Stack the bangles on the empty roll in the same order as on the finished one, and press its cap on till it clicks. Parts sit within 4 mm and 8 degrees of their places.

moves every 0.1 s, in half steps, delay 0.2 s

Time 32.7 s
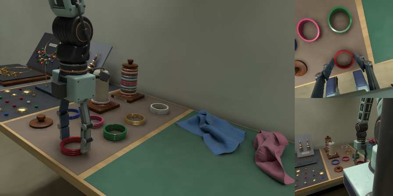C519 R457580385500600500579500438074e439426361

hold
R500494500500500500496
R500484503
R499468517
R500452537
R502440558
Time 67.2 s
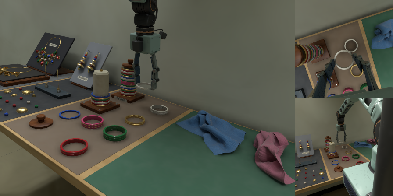C519 R499556462510599512579499438070e451452384

R398448498
R397460499
R404482498e461466488
R415498499
R445508500
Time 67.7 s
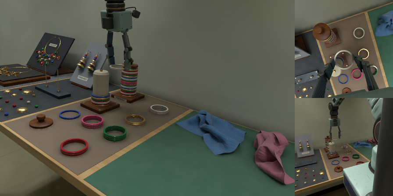C519 R473541462509599512579500439070e436434379

R469510500
R489508499
R494504500
hold
hold
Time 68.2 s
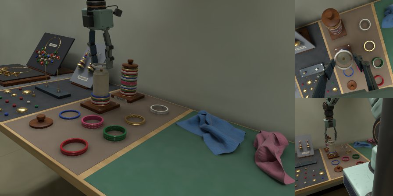C519 R459542461509599511579500439070e431431378

hold
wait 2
R501512502
R501524502
R501532502
R500536500
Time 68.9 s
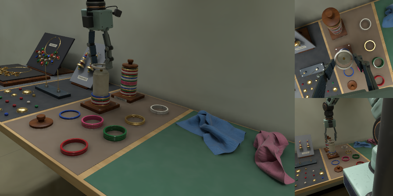C519 R459543461509599511579500439070e431431379

R499548498
R500558500
R501562502
R501562502
R500556500
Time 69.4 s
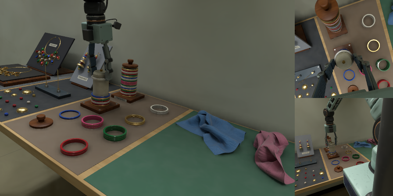C519 R459555461509599511579500439070e433436383

R500544500
R500528500
R500518500
hold
hold
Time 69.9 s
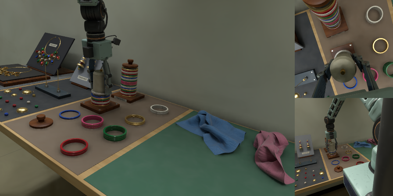C519 R459568461509599511579500439070e435441388

R500500500
hold
R500500500500500500519
hold
hold
hold
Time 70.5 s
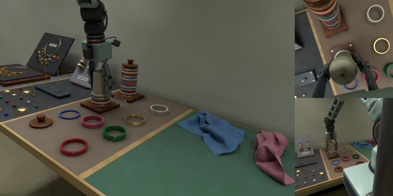C519 R459569462509599511579500439075e435442388

R499500498
R492498491
R485494479
R476488465
R470486452498500501500
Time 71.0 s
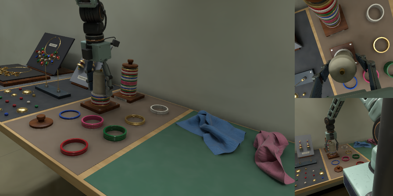C519 R457569460509599511579500439090e435441388

R487490435495500504500
R512496422495500504500
R538502412494500505500
R550506408492500506500
R558510408492500506500e545498451
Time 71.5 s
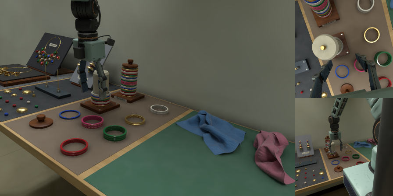C519 R456566444507599509579500439090e433433380

R563512410492500506500
R565514413492500506500
R562518416491500505500
R554522425
R545522438496500501500
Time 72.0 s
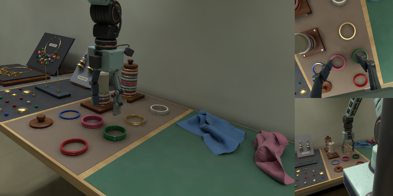C519 R472569420501600503579501439090e444432367

R529518460
R515512477
R505506490
R502502496
R502502499
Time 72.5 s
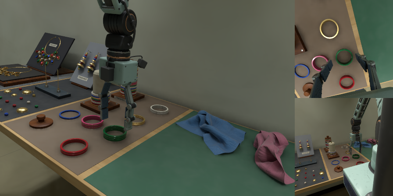C519 R481574407500600500579500439090e450434362

hold
hold
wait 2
R498508501
R498518501
R500524500
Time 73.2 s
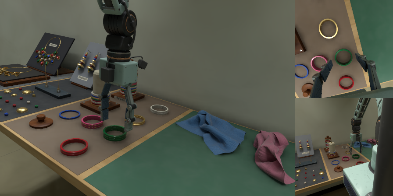C519 R481574407500600500579500439090e450434362

R501522502
R500516500
R500510500
hold
hold
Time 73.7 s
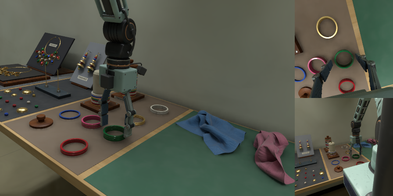C519 R481579407500600500579500439090e452437364

hold
R500500500500500500478
hold
hold
hold
hold
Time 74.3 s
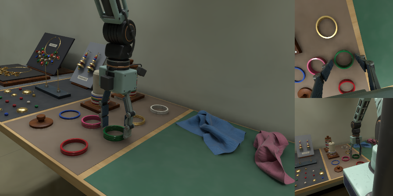C519 R481580407500600500579500439081e452438364

hold
R498492501500500500496
R498480504
R495460515
R486440536
R477424554
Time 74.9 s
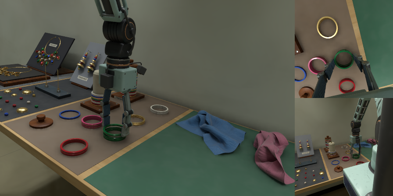C519 R481578408501600500579500439071e451436364

R472420566
R470422576
R468426580e476490512
R466430584
R466434587
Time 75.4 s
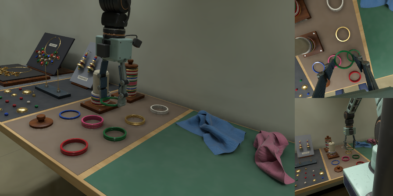C519 R475559422501600500579499439071e442430365

R463444592
R461456596
R464470596
R468490585
R475504566
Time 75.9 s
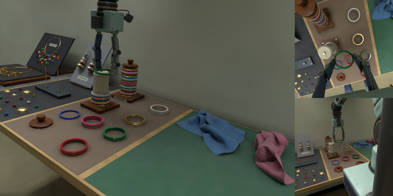C519 R465542446500600500579500439071e437431373

R484510540503500500500
R493508519
R498504507
R500502503
hold
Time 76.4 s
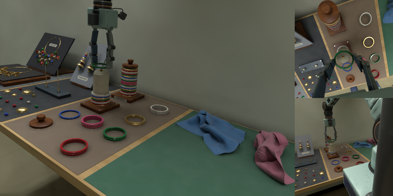C519 R459542461500600500579500439071e436437383

hold
R500500500
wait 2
R500512500
R501524502
R501532502
R500536500
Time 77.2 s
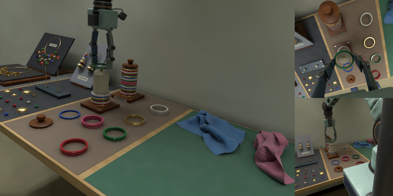C519 R459543462500600500579500439071e436438383

R500544500
R501552502
R500560500
R500558500
R500552500
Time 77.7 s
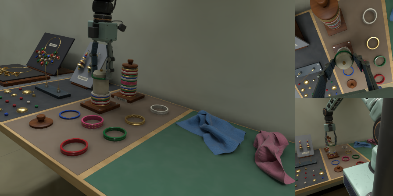C519 R459554462500600500579500439071e438442387

R500542500
R500528500
R498516501
R500506500
R500502500
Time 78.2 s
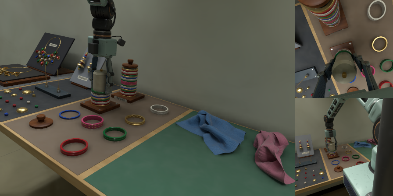C519 R459567462500600500579500439071e440447390

hold
hold
R500500500500500500519
hold
hold
hold
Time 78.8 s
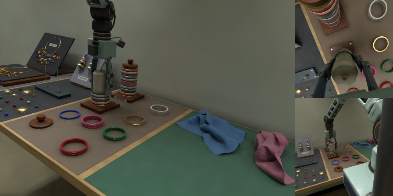C519 R459568462500600500579500439072e440448391

hold
hold
R497498497
R491496487
R481494469
R473492447e494460465
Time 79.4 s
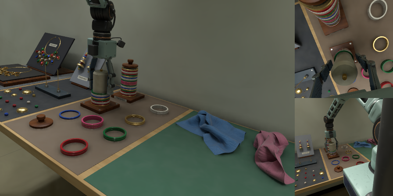C519 R459568462500600500579500439090e440448391

R476494426
R489502410
R508514404
R525526405
R531534419
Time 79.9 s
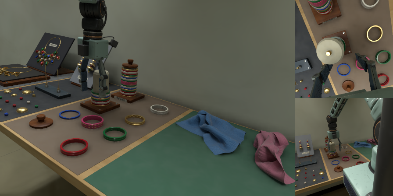C519 R454567446501600501579500439090e438437381

R527536433
R518530453
R509520471
R504510486
R500504494
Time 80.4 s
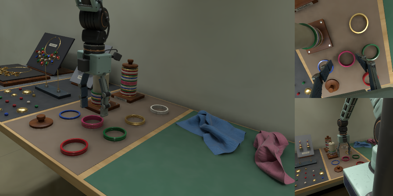C519 R460574426500600501579500439090e442435374

R500502497
hold
hold
hold
hold
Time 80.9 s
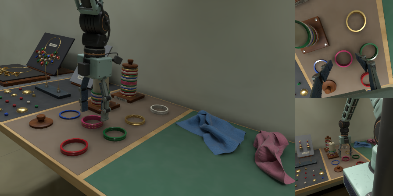C519 R461576424500600500579500439090e443435373

hold
R497508500
R496518498
R496524498
R497522500
R499516498
R500510500
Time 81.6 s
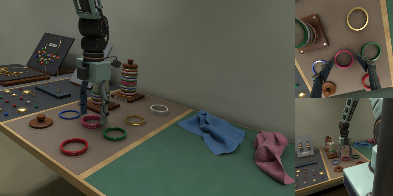C519 R460580424500600500579500439090e443436375

R500504500
R500502500
hold
hold
R500500500500500500478
hold
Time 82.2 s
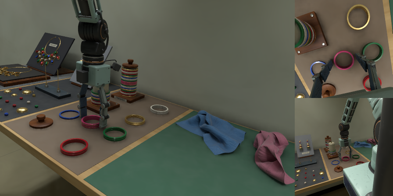C519 R460582424500600500579500439090e444438376

hold
hold
hold
hold
R500494500500500500494
R500482500
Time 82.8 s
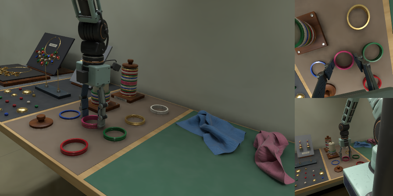C519 R460582424500600500579500439072e444438376

R500462503
R500440506
R499422511
R498408520
R499406533e478472471
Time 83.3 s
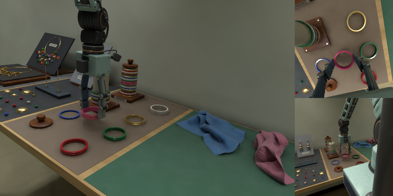C519 R460572424500600500579500439072e441433373

R499408545
R500418558
R497428571
R496440582
R498454591
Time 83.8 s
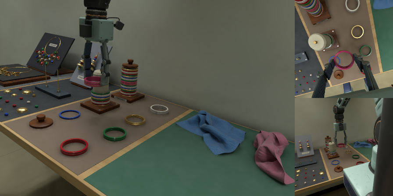C519 R460548436500600500579500439072e435427367

R500474589
R499496579
R499506561
R500510534
R500508516
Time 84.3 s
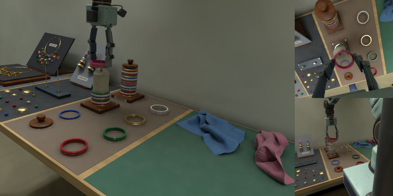C519 R459540458500600499579500439072e436434379

R501504507
R500502503
hold
hold
hold
hold
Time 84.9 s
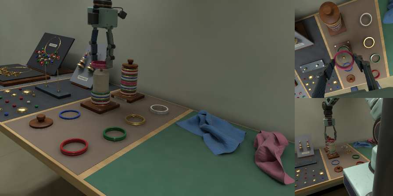C519 R459541462500600500579500439072e436437383

hold
R501510502
R501522502
R498530501
R498534501
R500542500
R503548500
R503554500
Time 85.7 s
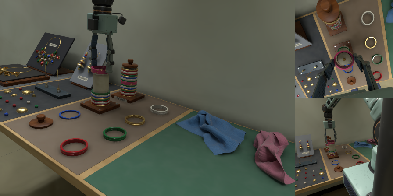C519 R459547462500600500579500439072e437440384

R500556500
R500548500
R500538500
R500526500
R500514500
